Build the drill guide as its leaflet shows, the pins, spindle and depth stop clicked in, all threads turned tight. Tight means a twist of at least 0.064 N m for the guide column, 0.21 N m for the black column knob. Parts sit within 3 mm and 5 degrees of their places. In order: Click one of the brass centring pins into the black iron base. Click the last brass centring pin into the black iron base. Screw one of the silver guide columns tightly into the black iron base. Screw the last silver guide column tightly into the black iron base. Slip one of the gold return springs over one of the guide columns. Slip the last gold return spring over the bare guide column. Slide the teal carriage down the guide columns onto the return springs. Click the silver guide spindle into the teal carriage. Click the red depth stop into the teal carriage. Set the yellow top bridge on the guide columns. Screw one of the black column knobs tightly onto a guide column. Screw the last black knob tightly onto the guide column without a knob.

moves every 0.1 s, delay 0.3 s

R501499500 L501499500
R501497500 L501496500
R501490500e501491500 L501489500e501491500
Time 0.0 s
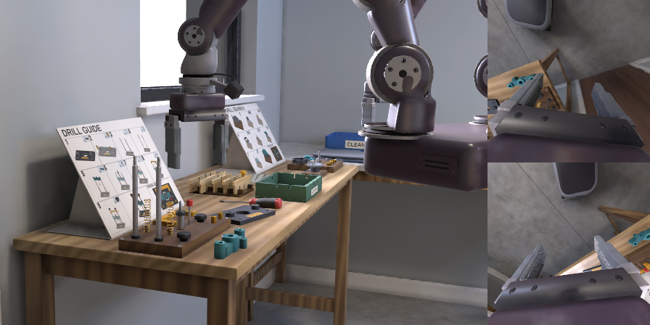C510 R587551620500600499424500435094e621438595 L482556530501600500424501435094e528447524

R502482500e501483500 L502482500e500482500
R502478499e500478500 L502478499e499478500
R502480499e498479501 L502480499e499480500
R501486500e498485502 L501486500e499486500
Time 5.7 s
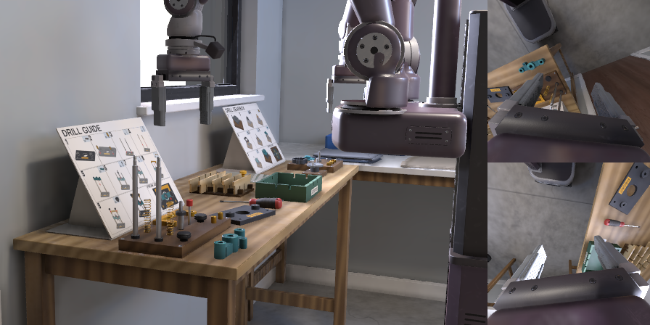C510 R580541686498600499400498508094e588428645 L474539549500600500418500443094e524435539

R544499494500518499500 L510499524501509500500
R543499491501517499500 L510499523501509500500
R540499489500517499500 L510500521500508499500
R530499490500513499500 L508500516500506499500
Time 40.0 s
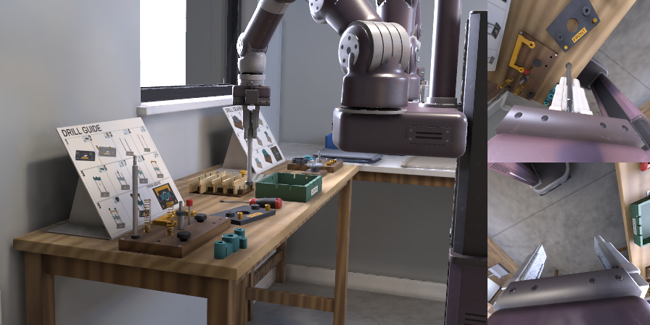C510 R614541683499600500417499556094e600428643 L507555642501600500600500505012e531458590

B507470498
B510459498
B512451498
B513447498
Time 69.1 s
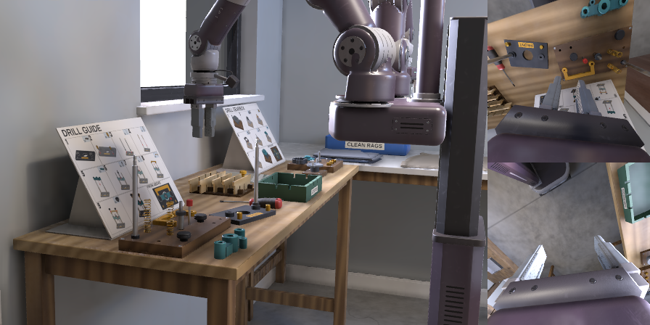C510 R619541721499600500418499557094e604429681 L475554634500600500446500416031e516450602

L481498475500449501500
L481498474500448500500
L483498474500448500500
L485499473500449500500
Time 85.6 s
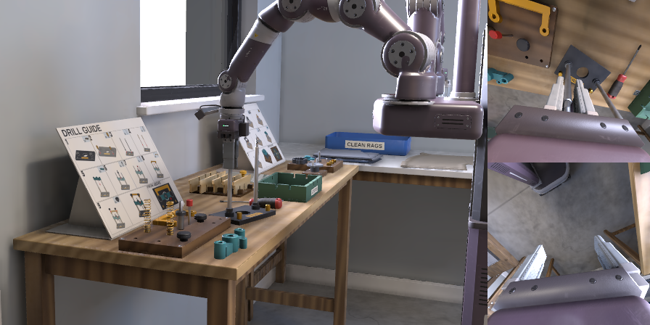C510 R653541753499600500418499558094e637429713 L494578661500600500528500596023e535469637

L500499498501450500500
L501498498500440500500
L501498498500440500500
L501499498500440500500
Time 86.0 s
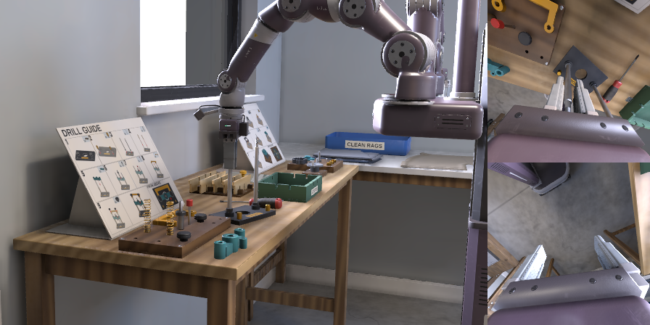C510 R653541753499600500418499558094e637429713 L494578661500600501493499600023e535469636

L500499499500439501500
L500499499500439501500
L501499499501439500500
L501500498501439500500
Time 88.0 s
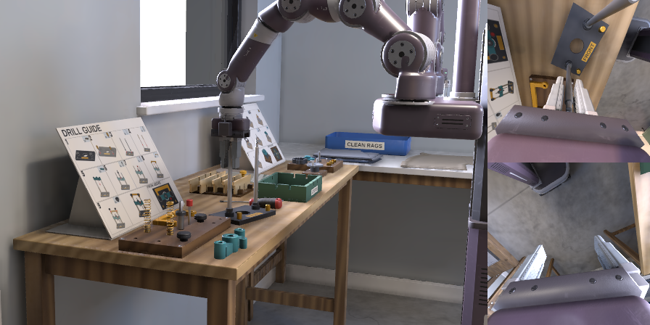C510 R653541753499600500418499558094e637429713 L494578661501600500598499482023e535470636

L500499499500443500478
L500499499500464500500
hold
L501499500500498500500
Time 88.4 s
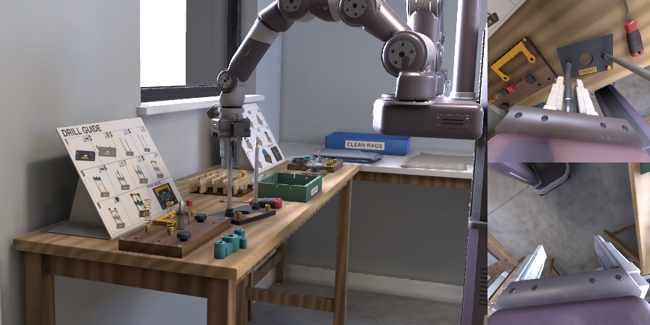C510 R653541753499600500418499558094e637429713 L494578660501600500577499564011e535469636

L500499499500504500500
L501499499500525500500
L501499499500547500500
L501499499500558500500
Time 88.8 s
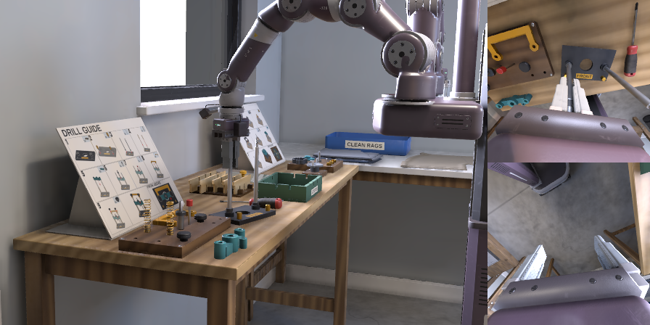C510 R653541753499600500418499558094e637429713 L494578660501600500570499571012e535469636

L501499499500561500500
L501499500500561500500
L501499500499561500500
L501499499499561500500
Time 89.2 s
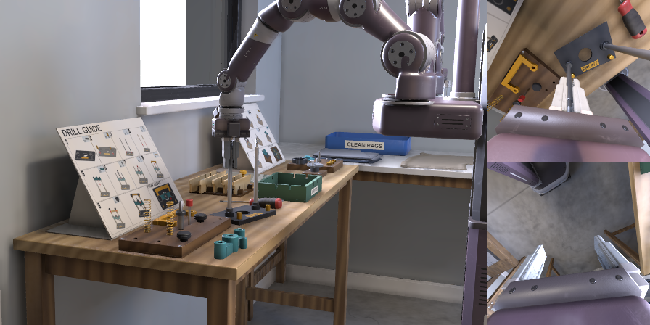C510 R653541753499600500418499558094e637429713 L494578660501600500600499501012e535469636

L501499499499561500500
L501499499499561500500
L502499499499560500500
L502499499499560500500
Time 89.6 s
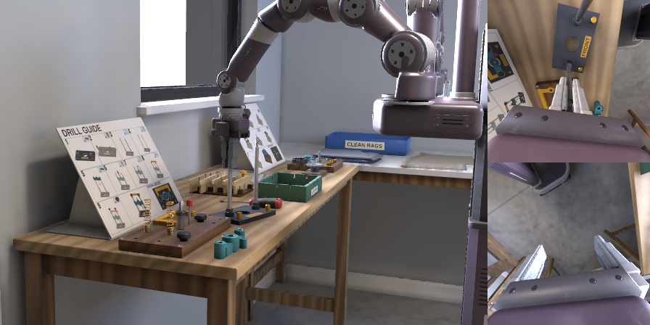C510 R653541753499600500418499558094e637429713 L494578660501600500564500423012e535470636

L502499499499561500500
L502499499499561501500
L502499499499560501500
L501500499499561501500
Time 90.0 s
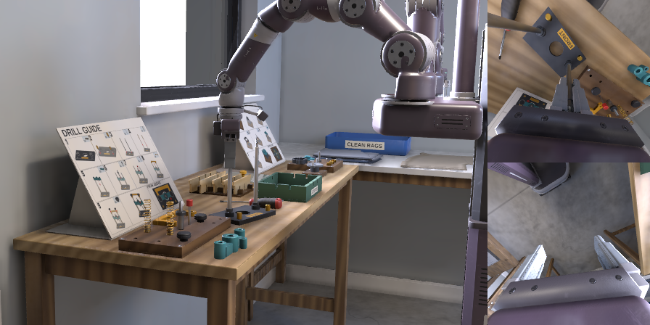C510 R653541753499600500418499558094e637429713 L494578661500600500480500402012e535469636

L501499499499561501500
L501499499499561501500
L501500498499560501500
L501500498500561501500
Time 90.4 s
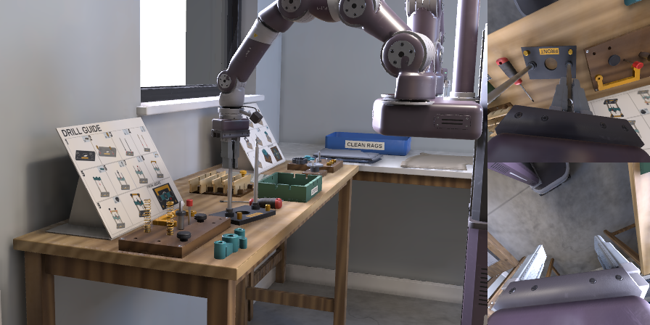C510 R653541753499600500418499558094e637429713 L494578661500600500411500454012e535469636

L501500499500561501500
L500500499500561501500
L500500499500561501500
L500500499500560501500
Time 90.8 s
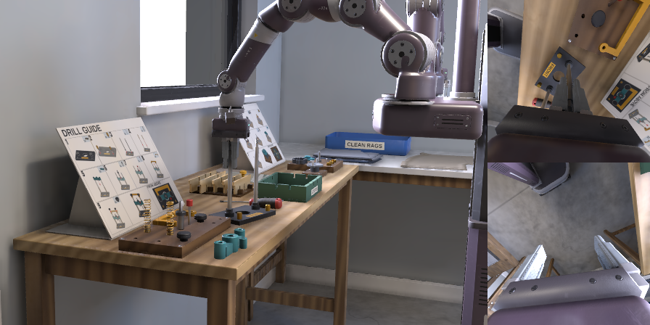C510 R653541753499600500418499558094e637429713 L494578661500600500408500540012e535469636

L500500499500560501500
L500500499500561501500
L500500499500556501511
L500500499500536501500
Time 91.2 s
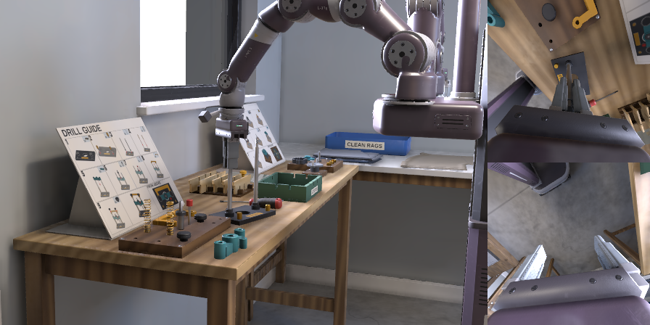C510 R653541753499600500418499558094e637429713 L494578661501600500474500596012e535470636

L500499499500514500500
L500499499
L500499499
hold
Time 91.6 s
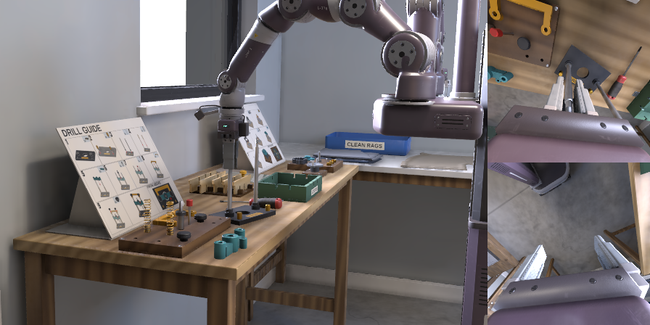C510 R653541753499600500418499558094e637429713 L494578661501600500528500596023e535470636

hold
L501499499500475501500
L501499499501450501500
L501499498501440500500
L501499498500440500500
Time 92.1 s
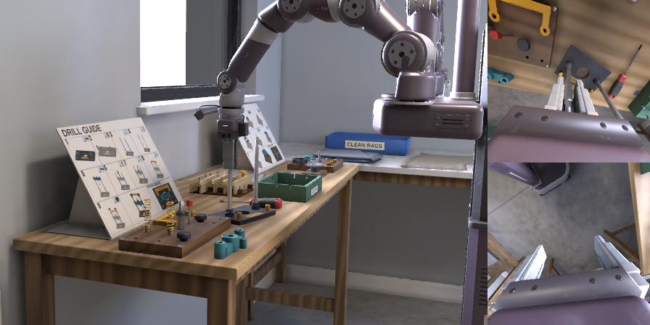C510 R653541753499600500418499558094e637429713 L494578661501600500524500597023e535470636

L501499498500440500500
L501499499500439500500
L501499499500439500500
L500499499500439500500
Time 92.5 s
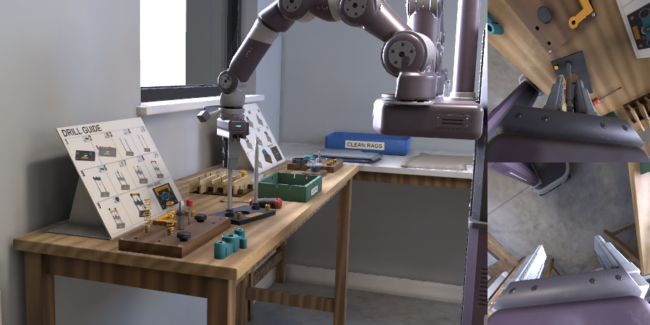C510 R653541753499600500418499558094e637429713 L494578660500600500441500581023e535469636

L500499499501439501500
L500500498501439501500
L501500498501439500500
L501499499500439500500
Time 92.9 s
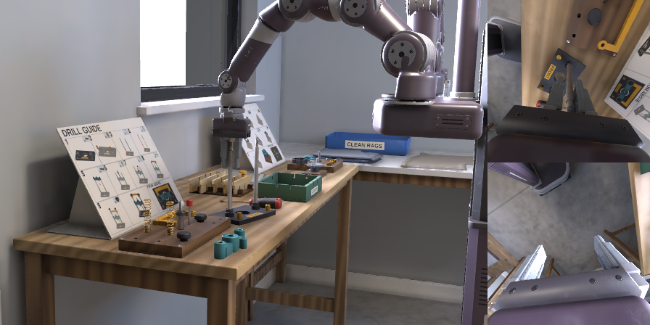C510 R653541753499600500418499558094e637429713 L494578661500600500400500505023e535469636

L501499499500439500500
L501499499501440500500
L501499499501439500500
L500499499501439500500
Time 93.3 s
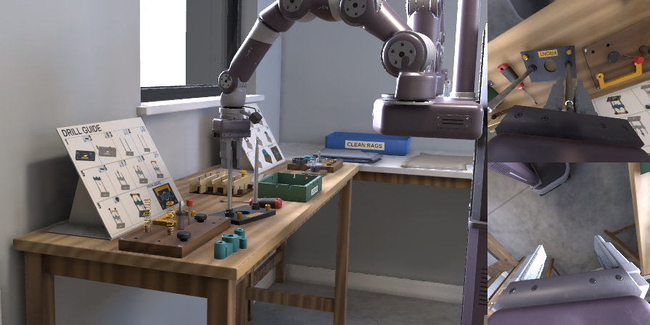C510 R653541753499600500418499558094e637429713 L494578660499600499434499425023e535469636

L500500499501439500500
L501500498500439500500
L501499498500440500500
L501499499501440501500
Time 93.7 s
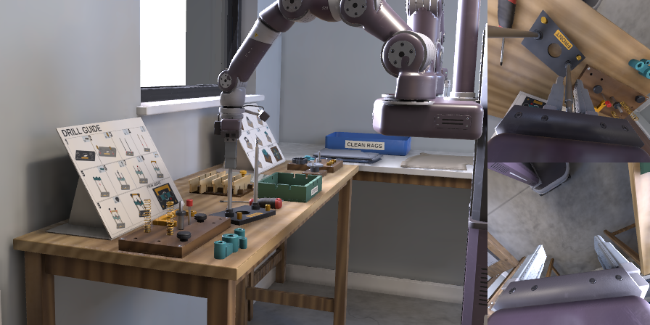C510 R653541753499600500418499558094e637429713 L494578661500600500517500401023e535470636

L501499499501439501500
L501499499500439500500
L500499499500439500500
L500499499501439500500
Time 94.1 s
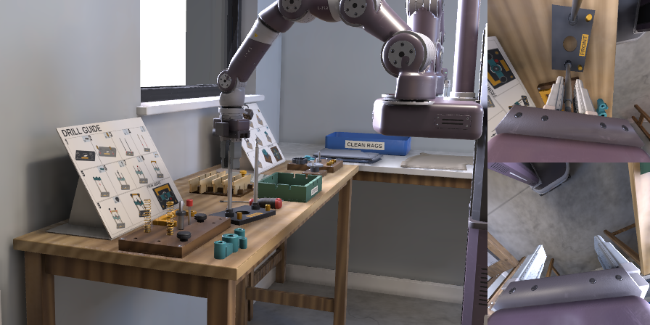C510 R653541753499600500418499558094e637429713 L495578660500600500587500451023e535469636

L500499499501439501500
L501499499500443500478
L501500499500464500500
hold
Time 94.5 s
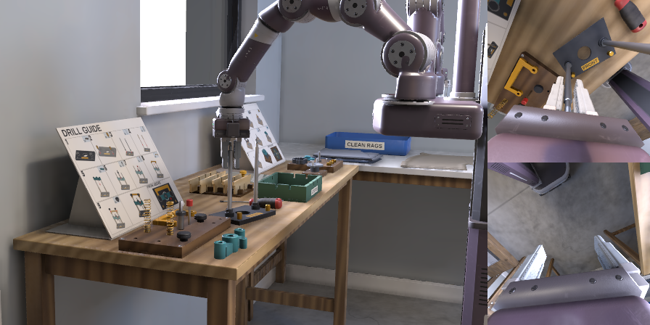C510 R653541753499600500418499558094e637429713 L494578660501600500593499538023e535469636

hold
L501500499500504500500
L501500499500525500500
L501500499500547500500
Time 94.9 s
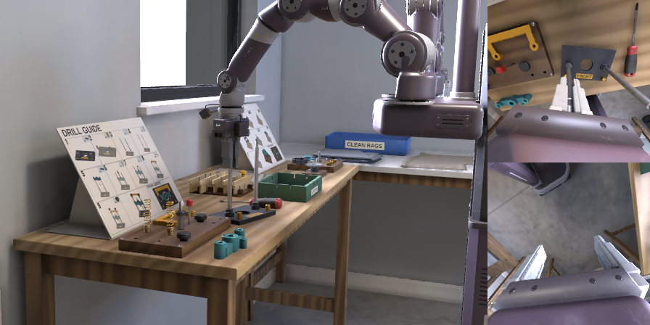C510 R653541753499600500418499558094e637429713 L494578660501600500568499573012e535470636

L501500499500559500500
L501500499500561500500
L502500499500561500500
L502500499500560500500
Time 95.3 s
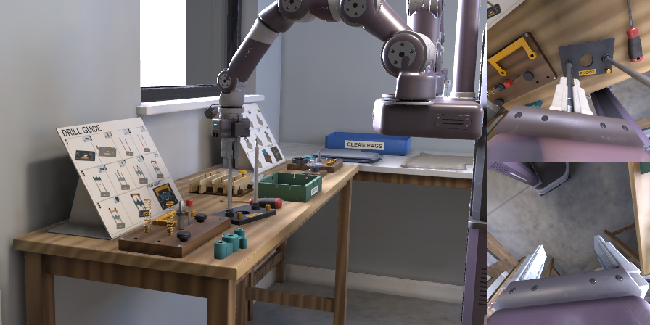C510 R653541753499600500418499558094e637429713 L494578660501600500593499535012e535470636

L502500499499561500500
L502500499499560500500
L502500499499560500500
L502500499499561500500
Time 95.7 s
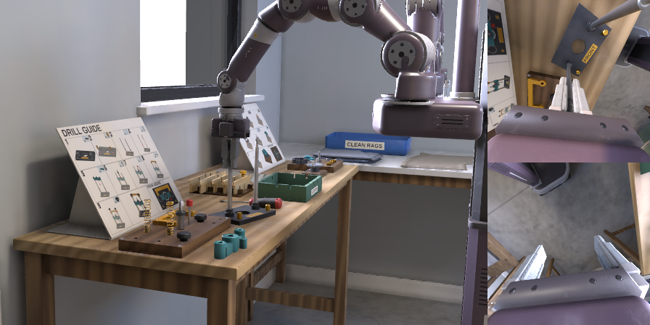C510 R653541753499600500418499558094e637429713 L494578660500600500586500449012e535470636

L502500499499562500500
L502500498499561500500
L502500498499560500500
L502500498499561501500
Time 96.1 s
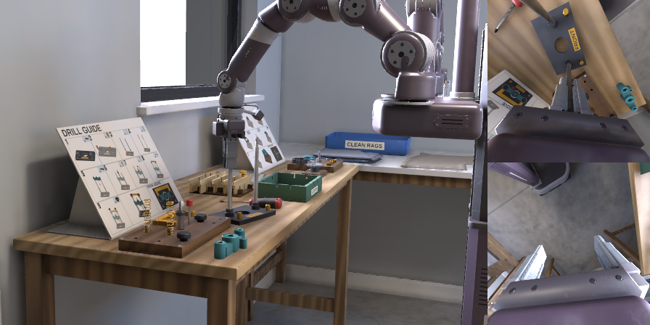C510 R653541753499600500418499558094e637429713 L494578660500600500514500401012e535470636

L502500498499561501500
L502500498499561501500
L502500498499560501500
L502500498499560501500
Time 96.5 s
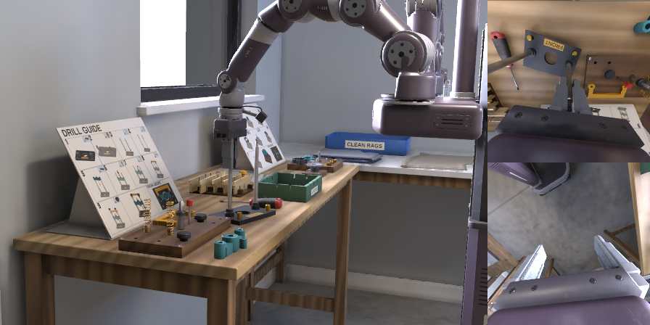C510 R653541753499600500418499558094e637429713 L494578661500600500432500427012e535469636

L501500498499560501500
L501500498499561501500
L501500498499561501500
L501500498500561501500
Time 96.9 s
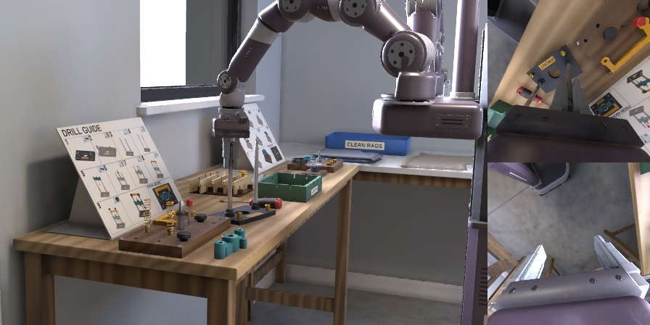C510 R653541753499600500418499558094e637429713 L494578661500600500400500507012e535469636

L501500498500561501500
L501500499500561501500
L501500499500561501500
L501500499500557501511
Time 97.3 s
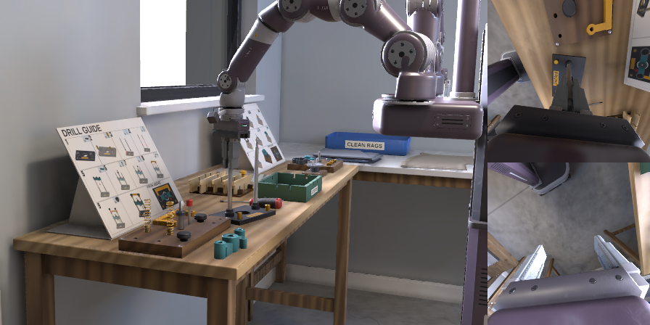C510 R653541753499600500418499558094e637429713 L494578660501600501443500582012e535470636

L501500499500536501500
L500499499500513501500
hold
hold
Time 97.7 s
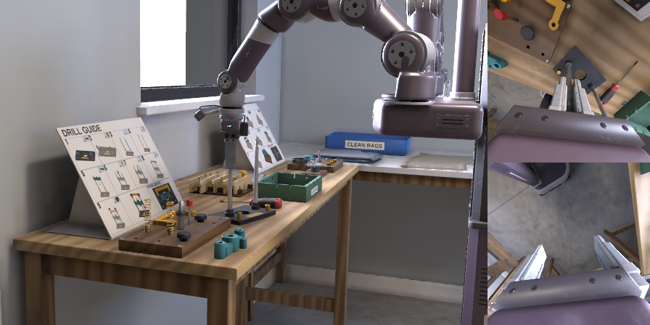C510 R653541753499600500418499558094e637429713 L495578660501600500522500598023e535470636

hold
L500499499501477500500
L500499499501454500500
L500499498500444500500
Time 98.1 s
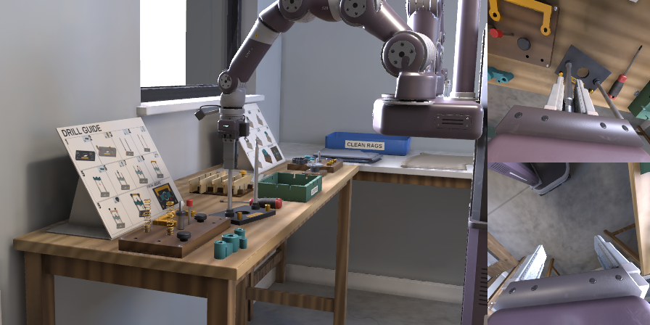C510 R653541753499600500418499558094e637429713 L495578660500600500526500596023e535470636

L500499498500443500500
L500499499500443500500
L501499499500443500500
L501499499501443500500
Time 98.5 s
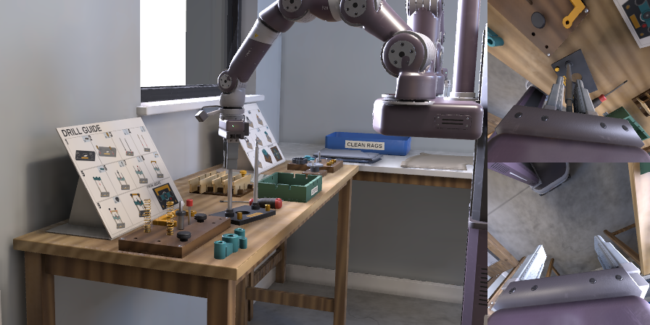C510 R653541753499600500418499558094e637429713 L494578660500600500454500589023e535469636

L501499499501444501500
L500499499500443500500
L500499499500443500500
L500499498500444500500
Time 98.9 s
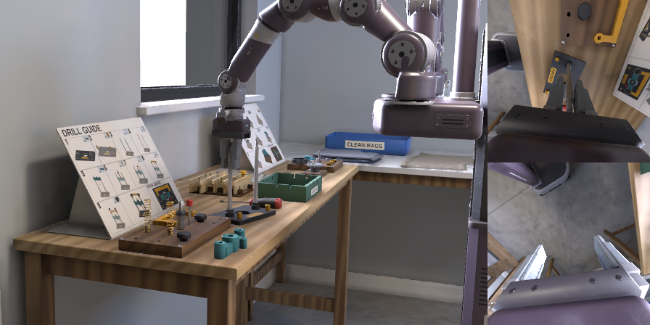C510 R653541753499600500418499558094e637429713 L494578660499600500403499526023e535469636

L501500498501444500500
L501500499501443500500
L501499499500443500500
L500499499500443500500
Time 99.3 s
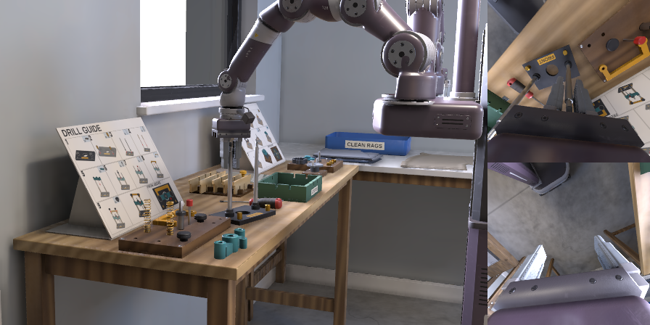C510 R653541753499600500418499558094e637429713 L494578660500600500416500446023e535470636

L500499499501444500500
L501499499501444500500
L501499499500447500478
L501500499500466500500
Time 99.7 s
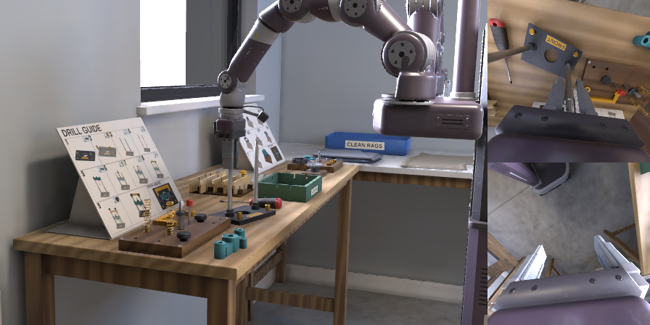C510 R653541753499600500418499558094e637429713 L494578660500600500484500401023e535470636

hold
hold
L500499498500504500500
L500500498500523500500
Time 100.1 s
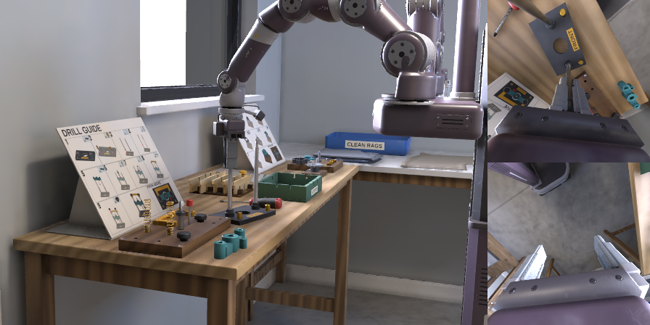C510 R653541753499600500418499558094e637429713 L494578660500600500534500406012e535470636

L500500498499544500500
L500500498499555500500
L500500498499557500500
L500500499499557500500
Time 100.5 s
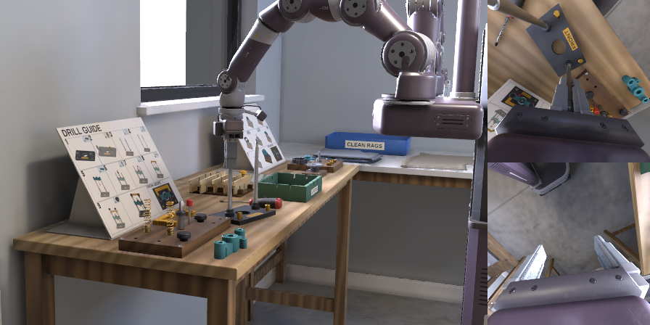C510 R653541753499600500418499558094e637429713 L494578660500600500502500400012e535470636

L500500499499557501500
L500500499499557501500
L500500499499557501500
L500500499499556501500
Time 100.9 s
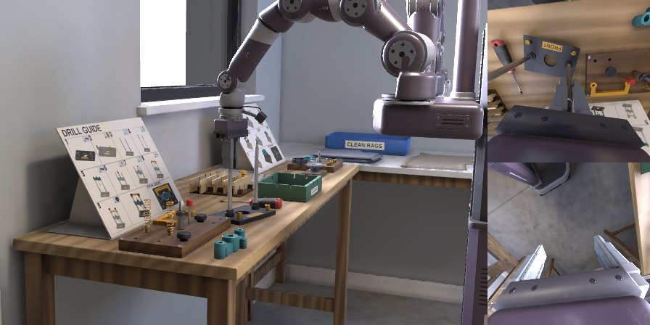C510 R653541753499600500418499558094e637429713 L494578660500600500427500432012e535470636

L500500499499557501500
L501500499499558501500
L501500499499557501500
L501500499499557501500
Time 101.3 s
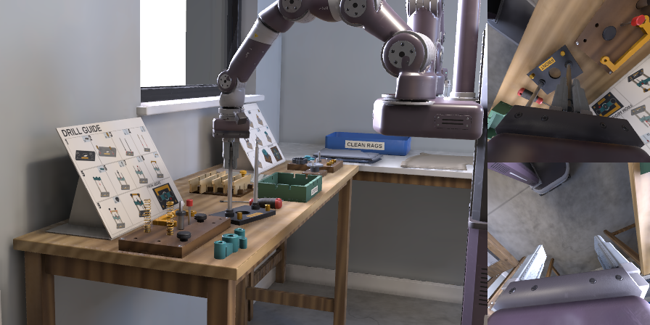C510 R653541753499600500418499558094e637429713 L494578660500600501400500508012e535470636

L501500499500557501500
L501500499500557501500
L500500499500557500500
L500500498500558500500
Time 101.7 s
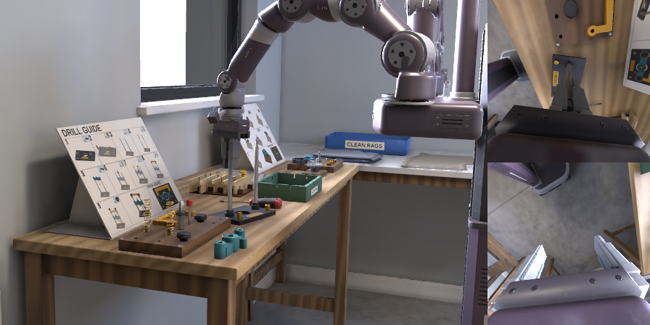C510 R653541753499600500418499558094e637429713 L494578660500600500439500580012e535470636

L500500498500554500500
L500500499500538500500
L501500499500521500500
L500500499500509500500
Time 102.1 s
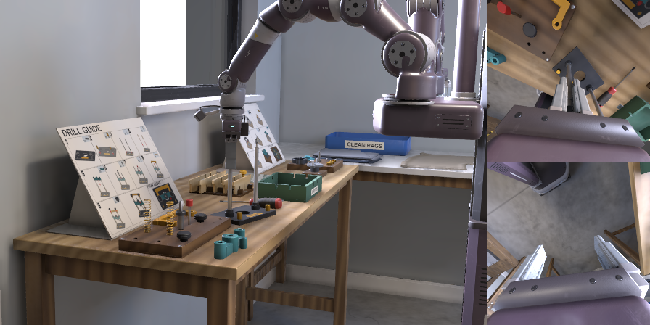C510 R653541753499600500418499558094e637429713 L494578660500600500517500599012e535470636

hold
hold
L500500499500500500515
hold
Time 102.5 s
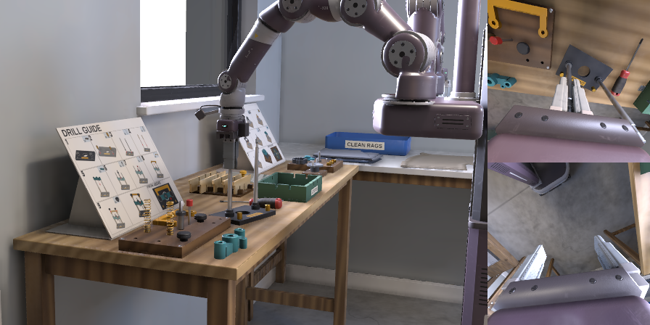C510 R653541753499600500418499558094e637429713 L494578660500600500535500594012e535470636

hold
hold
hold
hold
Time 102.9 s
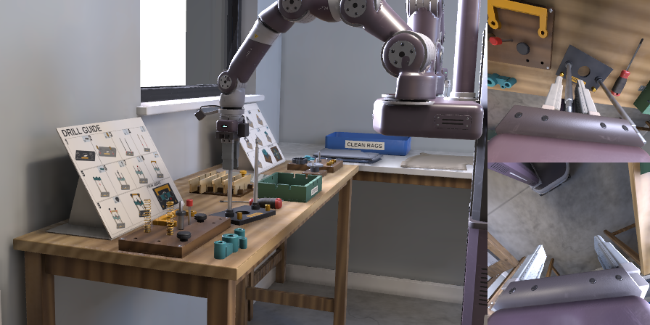C510 R653541753499600500418499558094e637429713 L494578660500600500535500594027e535470636

L501499499500477500500
L501499499501453500500
L501499499501442500500
L501499498500442500500
L501499499500442500500
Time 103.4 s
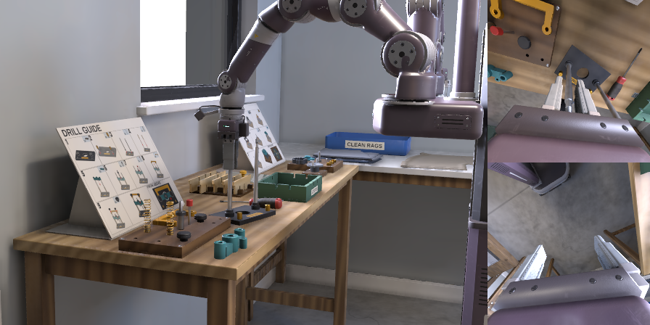C510 R653541753499600500418499558094e637429713 L494578660500600501503499600027e535470636

L501499499500446500474
L500499499500466500500
L500499499500487500500
hold
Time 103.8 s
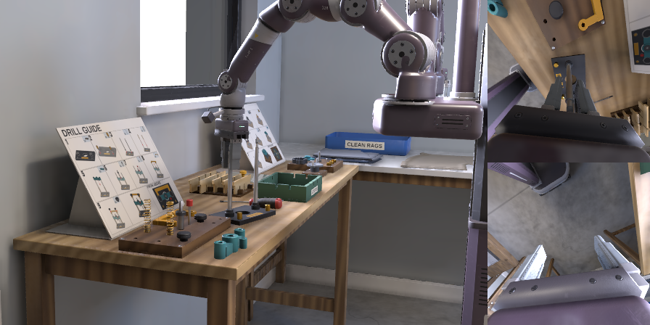C510 R653541753499600500418499558094e637429713 L495578660500600500428500569013e535470636

L501499499500504501500
L501499499500522500500
L501499499500542500500
L501499499500553500500
